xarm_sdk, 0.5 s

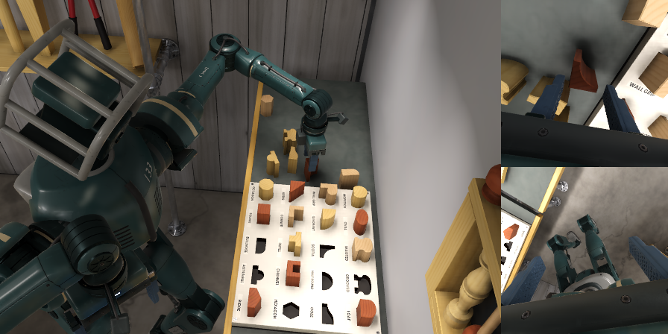R 290 -218 367, 0 0 -100, -35 -94 0, 110. L 305 508 78, 0 0 -100, 61 -79 0, 51. Base. Camera 649 -426 1124, -34 58 -74, 86 51 1
right.set_servo_cartesian([290.3, -218.4, 367.3, 179.9, 0.0, -20.2])
right.set_gripper_position(850)
left.set_servo_cartesian([305.1, 508.0, 77.7, 179.8, -0.2, 37.8])
left.set_gripper_position(395)
base.move(0.0, 0.0, 0.0)

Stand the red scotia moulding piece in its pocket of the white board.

right.set_servo_cartesian([290.3, -218.4, 367.2, 179.9, 0.0, -20.2])
left.set_servo_cartesian([304.3, 508.6, 49.9, 179.9, -0.2, 37.9])
base.move(-0.1, 0.2, 0.0)
